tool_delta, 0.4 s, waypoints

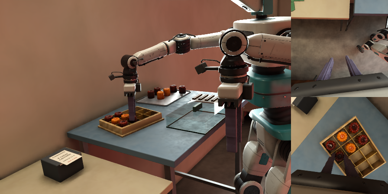R -106 447 1243, -6 100 1, 7 0 100, 36. L 199 339 669, 0 100 0, 47 0 88, 50. Base. Camera 508, -3 28 96, 99 10 0

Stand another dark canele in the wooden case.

R500500503500499502513 L499500500500500500500 B500500500
